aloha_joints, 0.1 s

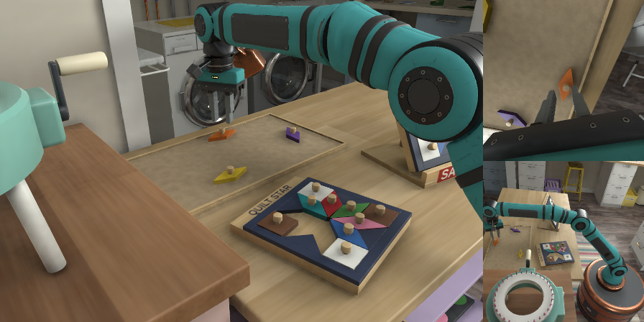R joints -6 40 53 0 88 60, 1021 106 65, -1 0 -100, 80 60 -1, 29. Base. Camera 185 498 418, 78 -41 -46, -48 -88 -3
[-0.109, 0.690, 0.921, 0.001, 1.532, 1.043, 0.27, 0.000, 0.000, 0.000]

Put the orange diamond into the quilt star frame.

[-0.109, 0.699, 0.926, -0.001, 1.506, 1.054, 0.27, 0.000, 0.000, 0.000]
